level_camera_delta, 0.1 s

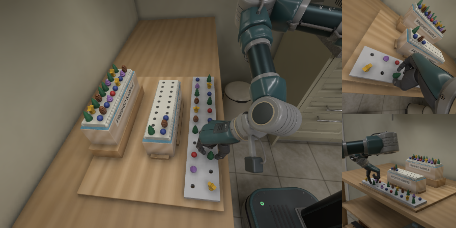R 72 469 244, -1 100 0, -92 -1 40, 14, tips 15 26 124, 15 67 126, 6 44 74, -9 40 66, -21 39 59. Camera 518, -7 75 66, 100 10 0

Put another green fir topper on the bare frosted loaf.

R500500500500500500499t500501500i500498500m500500500r500500500l500500500
